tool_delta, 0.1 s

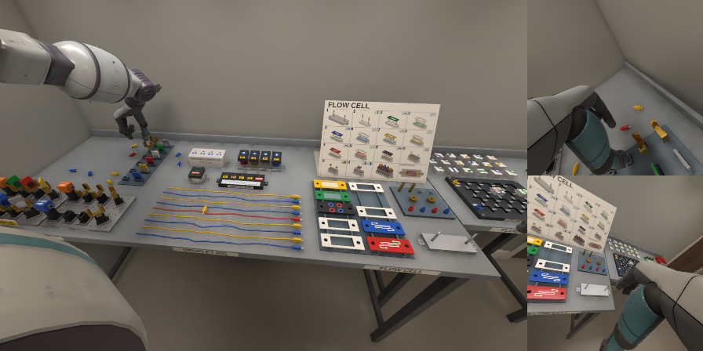R 479 338 184, 0 100 0, 59 0 81, 119, tips 21 -14 152, 30 130 154, 6 130 155. L -549 451 800, 0 100 0, 99 0 -15, 29, tips 21 -24 153, 22 -93 155, 9 -54 93. Base. Head 36 40. Camera 560, 0 64 76, 100 0 0

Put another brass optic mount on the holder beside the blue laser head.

R500499500500500500500t500500500 L518501502500501490501t500500500i500500500m500500500 B500500500
